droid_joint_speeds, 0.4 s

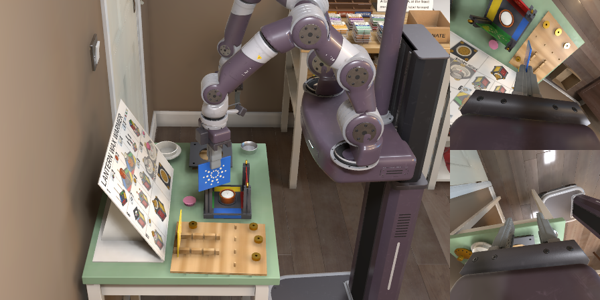R joints 29 25 25 112 0 18 -114, 345 -347 104, 0 0 -100, -100 9 0, 48. L joints -3 13 23 98 0 46 25, 436 167 230, -1 0 -100, -38 93 0, 2. Torso joints 752. Base. Camera 552 1551 1213, -9 -82 -56, -100 9 1

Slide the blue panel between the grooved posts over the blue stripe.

[0.00, 0.00, 0.00, 0.00, 0.00, 0.00, 0.00, 0.49, -0.17, -0.15, 0.05, 0.17, -0.01, -0.08, -0.31, 1.00, 0.000, 0.000, 0.000, 0.000]
